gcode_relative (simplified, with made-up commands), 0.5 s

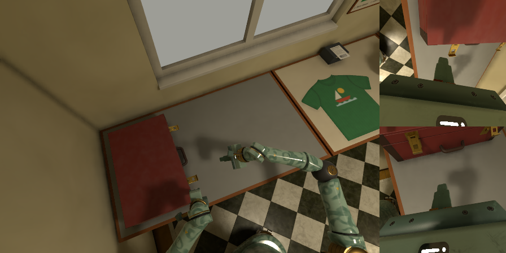R 703 -96 172, 39 50 -77, 91 -34 24, 0. L 628 115 198, 39 -12 -91, 86 -31 41, 0. Base. Camera 560 114 1110, 38 -16 -91, -53 -84 -7

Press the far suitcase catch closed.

T2 G91 G1 X6.5 Y-2.8 Z0.4 A0.3 B3.1 C-1.2 S0.5
